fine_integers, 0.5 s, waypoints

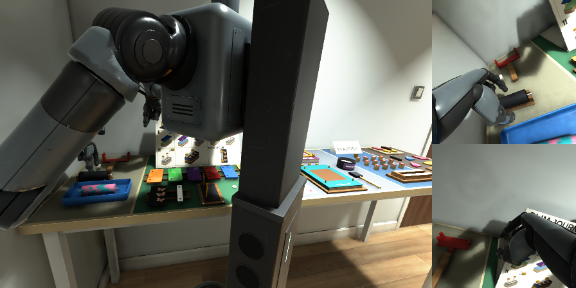R 540 -127 201, 20 20 -96, 54 -84 -6, 10, tips 16 29 123, 25 65 124, 6 45 63, -14 43 56. L 535 132 74, -4 -6 -100, -85 53 0, 30, tips 17 -14 124, 26 -78 125, 6 -43 74, -13 -40 66. Base. Camera -236 431 389, 54 -79 -29, -82 -58 4
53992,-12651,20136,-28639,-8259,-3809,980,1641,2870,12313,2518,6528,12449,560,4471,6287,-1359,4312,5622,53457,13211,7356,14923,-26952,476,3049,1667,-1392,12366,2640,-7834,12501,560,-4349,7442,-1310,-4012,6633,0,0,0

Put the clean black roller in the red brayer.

53966,-12659,20149,-28632,-8261,-3810,0,1831,3847,12057,2419,5547,12159,560,4474,6278,-1343,4269,5660,55512,12320,6346,14748,-27085,619,3081,1675,-1409,12368,2613,-7856,12502,560,-4350,7453,-1332,-4023,6583,-1,0,0
